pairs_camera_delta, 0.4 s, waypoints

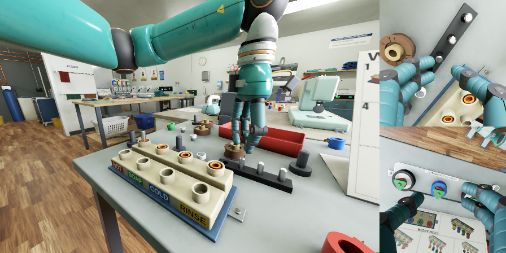R 384 -16 -143, 1 96 29, -96 -7 26, 49, tips 0 -34 146, 12 33 147, -12 33 147. L 117 32 268, 1 96 27, -5 27 -96, 21, tips 0 20 146, 12 -19 146, -12 -18 147. Base. Camera 186, 0 -96 -28

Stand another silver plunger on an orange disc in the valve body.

R: position x=+0 y=+0 z=+0 grip=-1 thumb thumb_x=+0 thumb_y=-1 thumb_z=+0 index index_x=+0 index_y=+0 index_z=+0 middle middle_x=+0 middle_y=+0 middle_z=+0 | L: position x=+0 y=+33 z=+11 grip=+1 thumb thumb_x=+0 thumb_y=+0 thumb_z=+0 index index_x=+0 index_y=+1 index_z=+0 middle middle_x=+0 middle_y=+0 middle_z=+0 | base forward=+0 left=+0 turn_left=+0.0
